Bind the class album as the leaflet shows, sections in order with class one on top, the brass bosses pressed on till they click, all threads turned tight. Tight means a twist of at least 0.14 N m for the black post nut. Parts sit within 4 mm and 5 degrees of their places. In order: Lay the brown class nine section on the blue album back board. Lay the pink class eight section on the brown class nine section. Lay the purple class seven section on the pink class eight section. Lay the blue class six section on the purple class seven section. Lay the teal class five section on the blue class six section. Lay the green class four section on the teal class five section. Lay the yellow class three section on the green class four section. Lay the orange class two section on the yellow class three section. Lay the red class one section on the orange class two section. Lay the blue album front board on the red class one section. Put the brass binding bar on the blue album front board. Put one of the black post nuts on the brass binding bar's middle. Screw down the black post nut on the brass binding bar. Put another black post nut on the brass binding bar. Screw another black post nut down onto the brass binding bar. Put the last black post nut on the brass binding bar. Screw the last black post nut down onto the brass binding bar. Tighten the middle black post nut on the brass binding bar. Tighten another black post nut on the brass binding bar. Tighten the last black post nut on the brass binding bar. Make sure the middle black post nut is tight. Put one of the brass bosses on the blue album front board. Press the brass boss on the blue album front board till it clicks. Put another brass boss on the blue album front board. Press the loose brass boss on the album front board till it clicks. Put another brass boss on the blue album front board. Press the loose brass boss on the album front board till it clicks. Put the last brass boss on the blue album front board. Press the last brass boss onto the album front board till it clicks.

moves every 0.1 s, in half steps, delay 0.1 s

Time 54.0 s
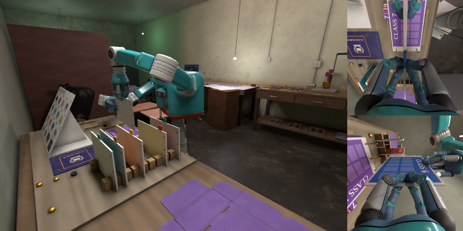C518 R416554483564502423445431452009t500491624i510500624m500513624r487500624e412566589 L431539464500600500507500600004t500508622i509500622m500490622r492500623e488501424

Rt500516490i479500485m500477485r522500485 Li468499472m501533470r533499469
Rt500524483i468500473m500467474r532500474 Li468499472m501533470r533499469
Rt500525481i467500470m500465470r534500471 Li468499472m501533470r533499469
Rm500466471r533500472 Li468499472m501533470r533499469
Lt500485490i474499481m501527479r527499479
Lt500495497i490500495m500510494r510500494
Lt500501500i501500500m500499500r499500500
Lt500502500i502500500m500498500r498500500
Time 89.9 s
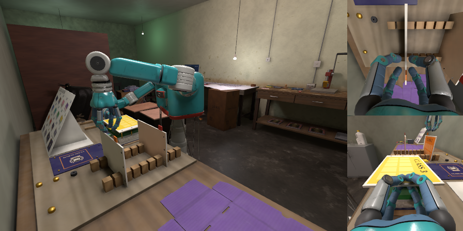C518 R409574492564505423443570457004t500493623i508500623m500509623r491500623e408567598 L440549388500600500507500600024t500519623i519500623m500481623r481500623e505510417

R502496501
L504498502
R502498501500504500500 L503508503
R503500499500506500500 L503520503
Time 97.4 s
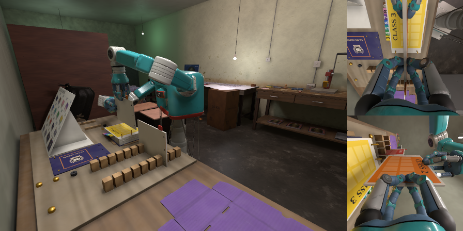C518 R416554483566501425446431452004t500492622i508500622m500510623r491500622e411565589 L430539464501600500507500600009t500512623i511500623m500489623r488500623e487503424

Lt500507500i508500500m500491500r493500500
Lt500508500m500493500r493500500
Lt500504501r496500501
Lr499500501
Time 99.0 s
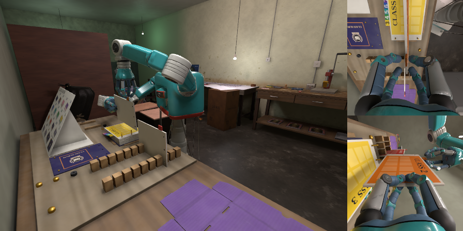C518 R416555483566501425443435449004t500492621i508500622m500510623r491500622e411565589 L442533451500600500507500600024t500519623i519500623m500481623r481500623e503502419

R491508511539502451500e492498514 L563520431
R488510513542502444500t500521485i468501470e491498516 L563518431
R488512514542502444500e491500516 L564518429497500501500
R488516514545502443500 L564520429
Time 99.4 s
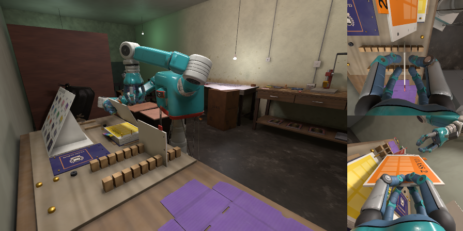C518 R414557486565499424427473438004t500492621i508500622m500510623r491500622e410565592 L455537436500600500507500600024t500519623i519500623m500481623r481500623e523502418

R490520513546502445500 L563522431500500500500
R490530515547502448500 L555524438
R491540516549502449500 L547528448
R493546517547504452500 L531532467
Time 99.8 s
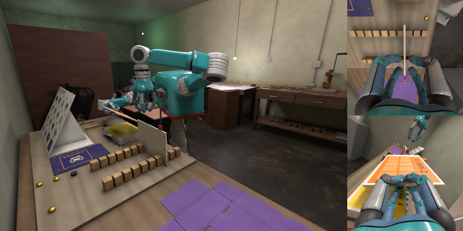C518 R411562488563500423425526439004t500492622i508500622m500510623r491500622e408565595 L468543421500600500507500600024t500519623i519500623m500481623r481500623e540501422

R496544516543502459500 L514530486
R497532512533502468500 L503518497
R496520509522502477500e493496506
R500508504512500487500
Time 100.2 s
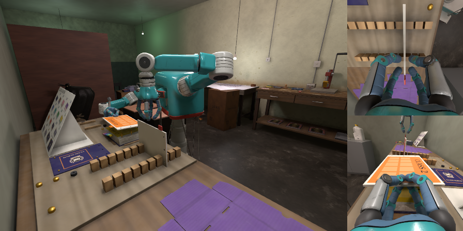C518 R409572491563505422438564454004t500492622i508500622m500510623r491500622e408567598 L472549416500600500507500600024t500519623i519500623m500481623r481500623e544500423

hold
hold
R502498501
Ri467501469r532501473 L502500501
R502500501497498501500 L502508501
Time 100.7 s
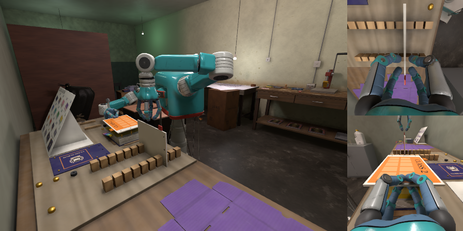C518 R409573492563506422442570458004t500492622i508500622m500510623r491500622e407566599 L472549416500600500507500600024t500519623i519500623m500481623r481500623e544500423

R504500502 L500520500
R504502502 L500528500
R502504501 L502530501
R502504501499500502500 L502528501
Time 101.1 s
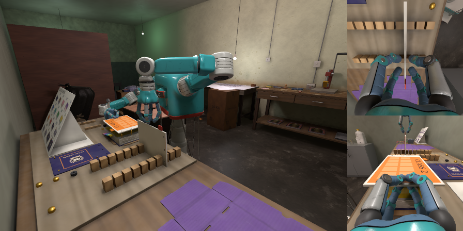C518 R409574492563505423442569457004t500492622i508500622m500510623r491500622e407566598 L472553416501600500507500600024t500519623i519500623m500481623r481500623e544500423

R502500501501500503500 L502524501t500496500i496500500m500503501r505500500
R502498501503500503500 L502516501t500495500i495500500m500504501
R502496501503500503500 L502508501t500495500m500504500r506500500
R502498501505500504500 L502504501t500495500i495500500m500506500r506500500
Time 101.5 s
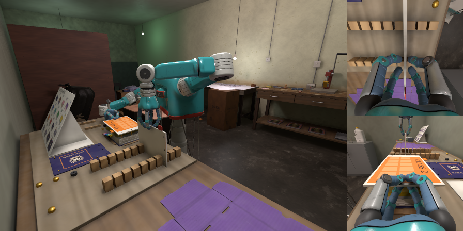C518 R409575492563507423441569458004t500492622i508500622m500510623r491500622e407566599 L472559416500600500507500600019t500516623i517500623m500483624r484500623e544500423

R502498501505500504500 Lt500495500i495500500m500506500r506500500
Lt500495500i495500500m500506500r506500500
Lt500498500r506500500
R500496500 Lt500491494i486500492m500515491r515500491
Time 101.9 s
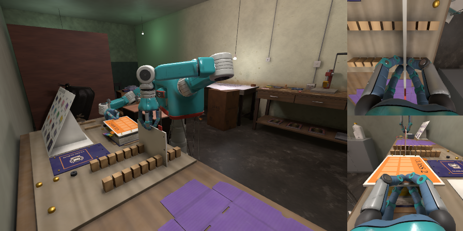C518 R410576492563511423439568460004t500492622i508500622m500510623r491500622e406565599 L472560416500600500507500600009t500511624i512500624m500488624r489500624e544500423

Ri467501468m499466470r532501473 Lt500482487i474500481m500527480r527500479
Ri467501468m499466470r532501473 Lt500476481i466500470m500535469r534500468
Ri467501468m499466470r532501473 Li468500472m500533471r533500470
R502496501500500500500i467501468m499466470r532501473 Lt500478483
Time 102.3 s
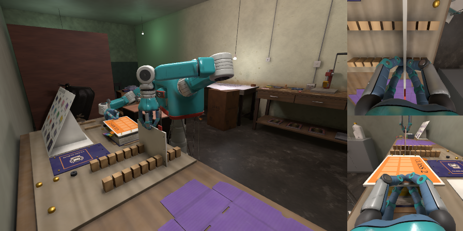C518 R409576492563511423439568460004t500492622i508500622m500510623r491500622e406564599 L472560416501600500507500600004t500508622i510500622m500490623r492500623e544500423

R503494499505500504500i467501468m499466470r532501473 Lt500479484
R503492499510500508500t500516490i473501478m499472480r526501482
R503494499509500506500t500506497i490500494m500489495r510500495
R502498501507500505500t500499500i501500500m500501500r499500500
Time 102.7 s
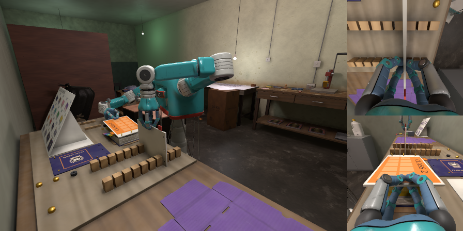C518 R409575491563516424437568463004t500492622i508500622m500510623r491500622e405562599 L472560416500600499507500600004t500508621i510500622m500491623r492500623e544500423

R498502504511500511500t500498500i502500500m500502500r498500500
R497504507517498516500t500497499i503500499m500503499r497500499 L502492501
R495506507521500517500t500496499i503500499m500503499r497500499 L502470501
R494506509522500520500i503500499 L501442503
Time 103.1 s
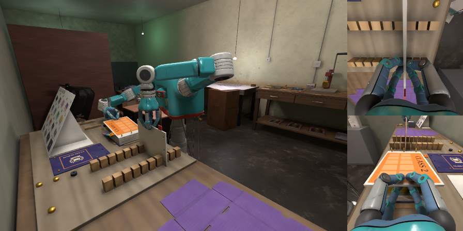C518 R409576492562527426432566468011t500489622i511500623m500513624r487500623e403558599 L472560416500600499507500600004t500508621i510500622m500491623r492500623e544500423

R490502515514500514500t500499500i502500500m500502500r498500500 L497416507
R485496520t500496501i506500501m500506500r495500500 L490404515
R484486524t500494501i507500501m500508500r494500500 L468424541
R483472521497498501500 L445454566
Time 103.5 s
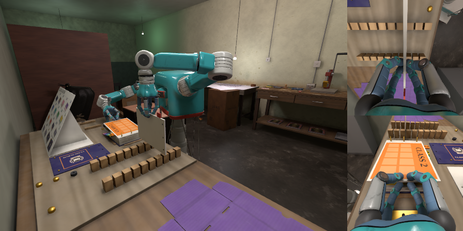C518 R407578495558541429426562475017t500486622i514500622m500516623r484500623e400553601 L471544417500600500507500600004t500508621i509500622m500491623r492500623e543500423

R486462514482496512500t500496501m500503500r497500501 L433480579e418510478
R489454506464494524500i502500500m500499500e494502526 L430492582e410508483
R495460502452492532500m500499500 L431496584
R496466498446492538500m500499500 L431500584
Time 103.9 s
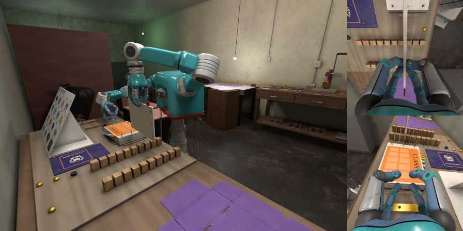C518 R403571498556536426422552466029t500480623i520500623m500522623r479500623e399552606 L457538433500600499507501600004t500508621i509500622m500491623r492500623e526502418

R500474494441490539500 L431498584
R501474492440490541500 L431496584
R505474489444488542500 L435496579
R513472484445484545500 L440498573
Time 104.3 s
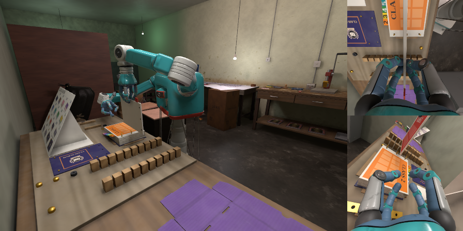C518 R403564496554519418416509447028t500480623i520500623m500521623r479500623e402561607 L442539451500600499507501600004t500508621i509500622m500491623r492500623e503504419

R517472479447482545500 L453498557e432494524
R520472478449482546500 L466496540t500480485m500533471r533500469
R521472480452484543500 L485496520
R518476482456486538500
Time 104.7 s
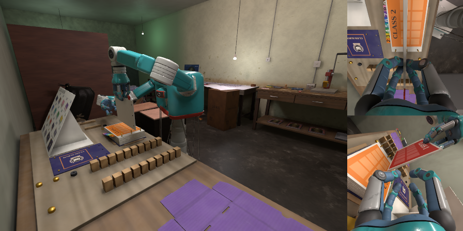C518 R405558492560506420428460443028t500480623i520500623m500521623r479500623e407565599 L431539464500600499507501600004t500508621i509500622m500491623r492500623e488503423

R515480484466488531500 L502496501
R511484489476492523500
R506490496487496512500
hold
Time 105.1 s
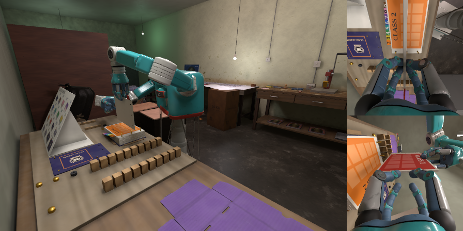C518 R408555489566500425445431452028t500480623i520500623m500521623r479500623e409564592 L430539464500600500507500600004t500508621i509500622m500491623r492500623e487504424

hold
R511494500504502502500e493500512
R522490500506504502500e491502518
R524492495
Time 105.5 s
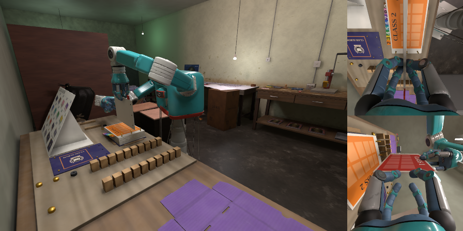C518 R409554489566501425447430453028t500480623i520500623m500521623r479500623e409564592 L430539464500600500507500600004t500508621i509500622m500491623r492500623e487504424

R521496487
R518498482
R519498480t500504500i497500500m500496500r505500500
R518498483t500505500i496500500
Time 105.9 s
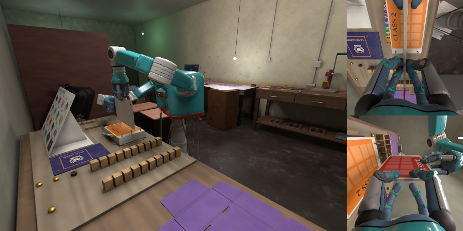C518 R413553486565502424446430452028t500480623i520500623m500521623r479500623e409564592 L430539464500600500507500600004t500508621i509500622m500491623r492500623e487504424

R514498486t500505500i496500500m500495500r506500500
R509498493t500505500i496500500m500495500r506500500
Rt500505500i496500500m500495500r506500499
R502496501t500505500i495500500m500495500r506500499
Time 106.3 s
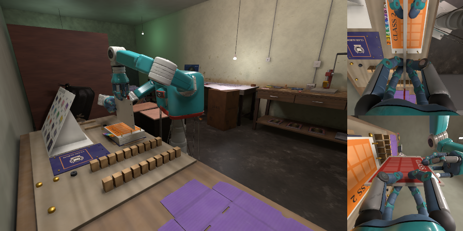C518 R416554483565502424447430452017t500485623i516500623m500516623r485500624e411564590 L430539464500600500507500600004t500508621i509500622m500491623r492500623e487504424

Rt500505500i495500500m500495500r506500500 Lt500480486i469499473m500533470r533499468
Rt500502500i495500500m500495500r501500500
Rt500500499i495500500m500499499r500500499
Rt500502499i498500500m500498499r502500499
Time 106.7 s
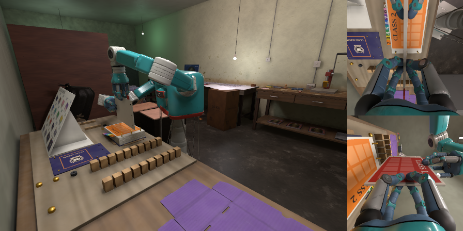C518 R416554483565502424446430452010t500489624i511500624m500512624r488500624e411564590 L430539464500600500507500600004t500508622i509500622m500491623r492500623e487504424

Rt500512494i486500492m500484491r518500491
Rt500521487i474500480m500471480r530500479
Rt500526481i467500470m500465470r536500469
Ri468500472r534500470 L502498501t500485490i475499481m500527479r527499477
Lt500495497i490500495m500510494r511500494
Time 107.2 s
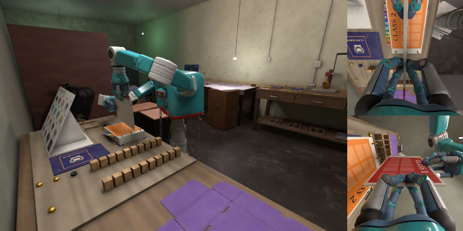C518 R416553483565502424446430452005t500492623i508500622m500510623r491500623e411564589 L430539464500600500507500600004t500508622i509500622m500491623r492500623e487504424

Rt500524482 Lt500501500i501500500m500499500r499500500
Lt500502500i502500500m500498500r498500500
Lt500503500i503500500m500497500r497500500
L502496501t500504500i503500500m500497500r497500500
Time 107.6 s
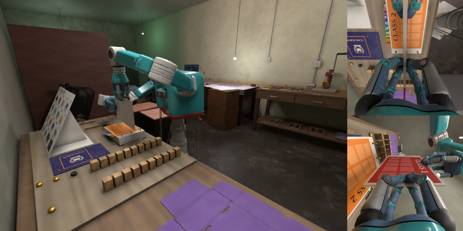C518 R416554483565502424446430452004t500492623i508500622m500509623r491500623e411564590 L430539464500600500507500600009t500510622i512500623m500488623r489500623e487504424

Lt500508500i507500500m500493499r491500499
Lt500508500r491500499
Lt500505501m500496500r492500499
Lt500501501i502500501r497500501
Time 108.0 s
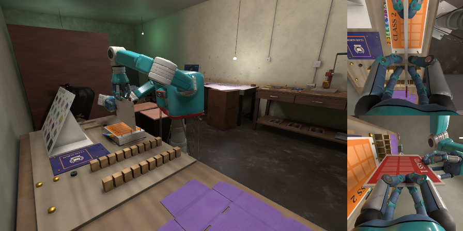C518 R416554483565502424447430452004t500492622i508500622m500509623r491500623e410564590 L430539464500600500507500600021t500518622i517500622m500483622r483500623e487504424

Lr500500501
hold
Lr502500500
hold
L505494498
L517482485
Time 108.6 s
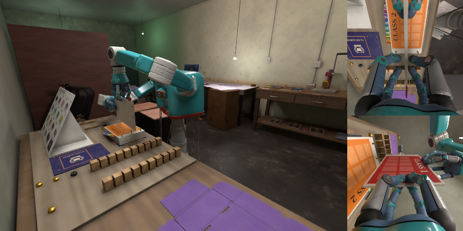C518 R416554483565502424447430452004t500492622i508500622m500509623r491500623e410564590 L430539464500600500507500600024t500519623i519500623m500481623r481500623e487504424

L533470468
L553466448
R502498501501500498500 L569470435
R498500504510500487500 L577486432
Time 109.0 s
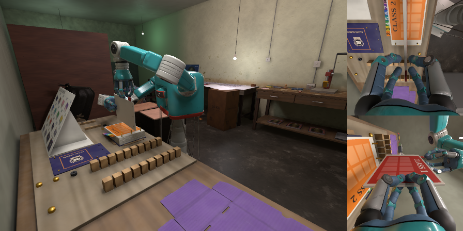C518 R416554483565502424447430452004t500492622i508500622m500509623r491500623e410564590 L438533456500600500507500600024t500519623i519500623m500481623r481500623e495502421

R495504507519502473500 L584502433
R492510510529502460500 L584508433
R489512511538502449500 L585508433
R488512513542502444500e492500514 L579508437
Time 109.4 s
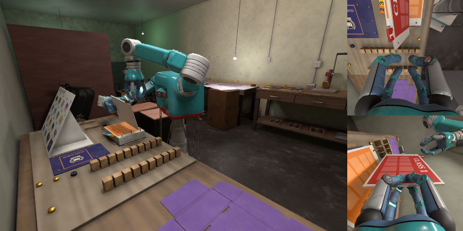C518 R415556485565501424433453442004t500492622i508500622m500509623r491500623e410565591 L456534441500600500507500600024t500519623i519500623m500481623r481500623e518502418

R488514514545502443500e491498518 L574508441
R488516514545502443500e493502517 L557506456
R490520513545502443500e496504516 L541504469
R491532516546502445500e495506517 L522500483
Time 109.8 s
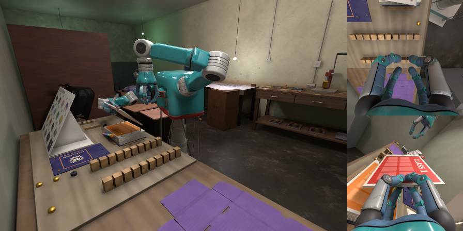C518 R412559487564499423423506436004t500492622i508500622m500509623r491500623e409565594 L470536430500600500507500600024t500519623i519500623m500481623r481500623e539500421

R491542516547502448500e494506519
R493546517547502452500
R494542515543502457500
R497534514535502467500
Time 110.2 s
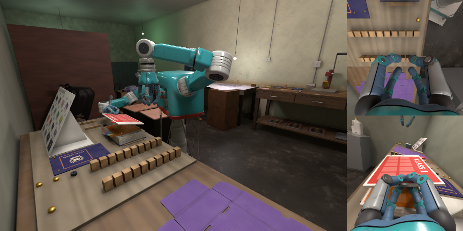C518 R410569490563503422433554448004t500492622i508500622m500509623r491500623e407566598 L472536428500600500507500600024t500519623i519500623m500481623r481500623e542500423

R499524508524500477500
R500510504511500489500
hold
hold
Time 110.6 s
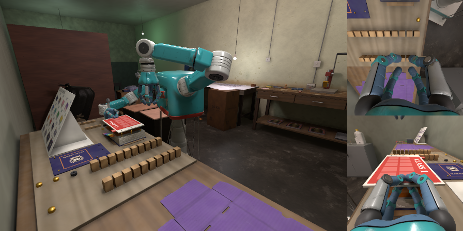C518 R409574492563506422442570458004t500492622i508500622m500509623r491500623e407566599 L472536428500600500507500600024t500519623i519500623m500481623r481500623e542500423

hold
Rt500523483i468500471m499467471r534500472
R504498500500502500500
hold
R504498502501500503500m499466471r534500471
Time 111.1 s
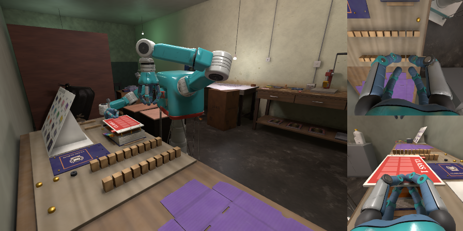C518 R410574492562506422441570459004t500492622i508500622m500509623r491500623e407566599 L472536428500600500507500600024t500519623i519500623m500481623r481500623e542500423

R502496501503500503500m499467471 L502498501
R500496500503500503500m499467471
R502496501503500503500m499467471
R502496501505500504500m499466471
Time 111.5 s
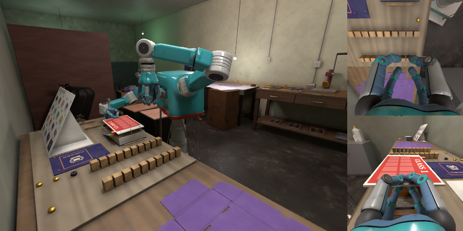C518 R409574492562509422440569460004t500492622i508500622m500509623r491500623e406565600 L472536428500600500507500600024t500519623i519500623m500481623r481500623e542500423

R503496499505500504500m499466471
R503496499505500504500m499466471
R503498499503500503500m499466471
R502498501m499466470
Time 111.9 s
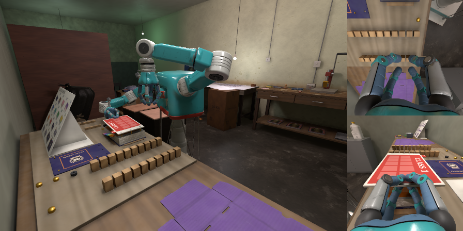C518 R410574492562513422438569462004t500492622i508500622m500509623r491500623e405564600 L472536428500600500507500600024t500519623i519500623m500481623r481500623e542500423

Rm499466470
Rm499466470
Rt499523483m499466470
R501494503m499466471
R501490503m499466471r534501471
R501490503m499466471r534501471
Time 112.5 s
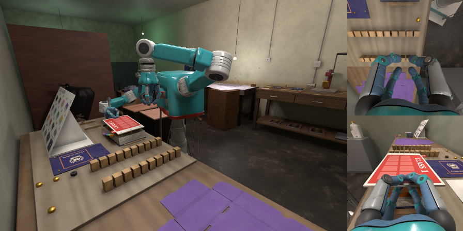C518 R410573492562513422438568462004t500492622i508500622m500509623r491500623e405563600 L472536428500600500507500600024t500519623i519500623m500481623r481500623e542500423

Rt499523483m499466471
R501496503t499523483m499466471r534501471
R500498504t499523483m498466471r534501471
R501500503t499523483m498466470r534501471
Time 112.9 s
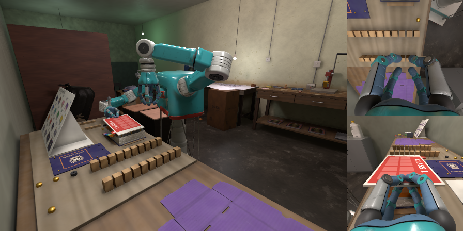C518 R410573492562514423437568463004t500492622i508500622m500509623r491500623e405563601 L472536428500600500507500600024t500519623i519500623m500481623r481500623e542500423

R501502503t499523483i468501470m498466470
Rm498466471r534501471
R500500500m498466471r534501471
R500500500m498466471r534501471
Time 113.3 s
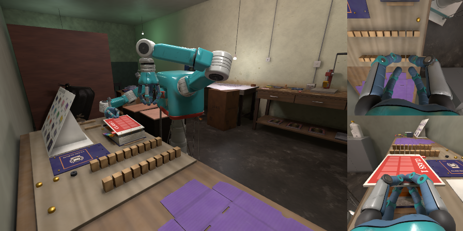C518 R410574492562514422437568463004t500492622i508500622m500509623r491500623e405563601 L472536428500600500507500600024t500519623i519500623m500481623r481500623e542500423

Rm498466471r534501471
Rm498466471r534501471
Rm498466471r534501471
R502496501502500501500m498466471r534501471
R501494498505498504500t499523484m498466471r534501471
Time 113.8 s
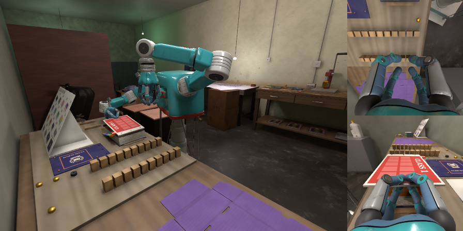C518 R410574492562514422437569463004t500492622i508500622m500509623r491500623e405564601 L472536428500600500507500600024t500519623i519500623m500481623r481500623e542500423

R500494496508498507500t499518488i474501479m498473479r527501479
R502496496508500507500t500506497i490500495m499490495r510500495
R500498500508500507500t500499500i501500500m500501500r499500500
R498502506511500509500t500498500i502500500m500502500r498500500
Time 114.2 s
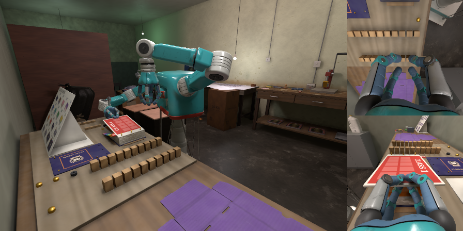C518 R410574491561521424435567466006t500491623i509500623m500510623r490500623e404560600 L472536428500600500507500600024t500519623i519500623m500481623r481500623e542500423

R498504506518500514500t500497499i503500499m500503499r497500499
R495508507522500520500t500497499i504500499m500503499r497500499
R492506510522500520500t500495499i506500500m500504499r495500499e482452501
R490502515514500512500t500496501i504500501m500504500e486466507
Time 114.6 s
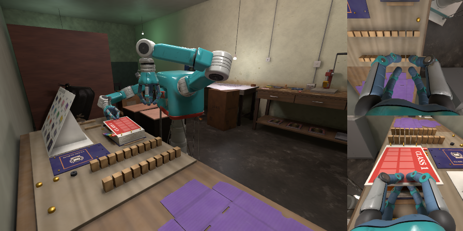C518 R409576493558538428427564474014t500487622i513500622m500514623r486500623e401554600 L472536428500600500507500600024t500519623i519500623m500481623r481500623e542500423

R485496522t500495501i505500501m500506500r495500500e490484513
R482482523t500495501i505500501m500508500r495500500
R480464522t500496500m500504500
R482442523i503500500
